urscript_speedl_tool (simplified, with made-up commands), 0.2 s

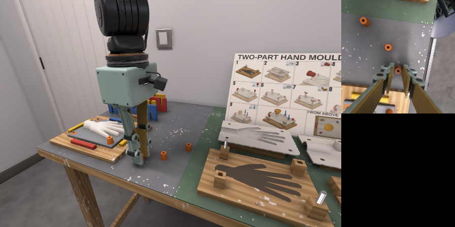R -92 280 359, 0 100 0, -40 0 -92, 23. Camera 308, -1 41 91, 100 2 0

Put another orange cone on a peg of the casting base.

speedl(in_tool([0.000, 0.000, 0.000, 0.00, 0.00, 0.00]), a=5)
rq_move(255)
